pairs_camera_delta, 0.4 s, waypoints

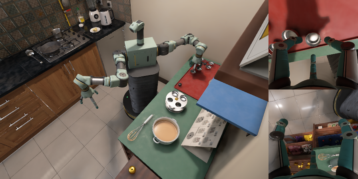R -339 90 1095, 6 63 77, 98 -17 6, 142, tips 0 -82 147, 71 41 147, -71 41 147. L 617 -220 1408, 6 63 77, -45 71 -54, 69, tips 0 43 146, 37 -21 146, -37 -21 146. Base. Camera 1069, -6 -63 -77

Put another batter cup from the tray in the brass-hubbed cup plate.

R: position x=+0 y=+0 z=+0 | L: position x=+3 y=+27 z=+32 rotation rx=+0.2 ry=+1.6 rz=+1.8 grip=+1 thumb thumb_x=+0 thumb_y=+0 thumb_z=+0 index index_x=+0 index_y=+0 index_z=+0 middle middle_x=+0 middle_y=+0 middle_z=+0 | base forward=+0 left=+0 turn_left=+0.0
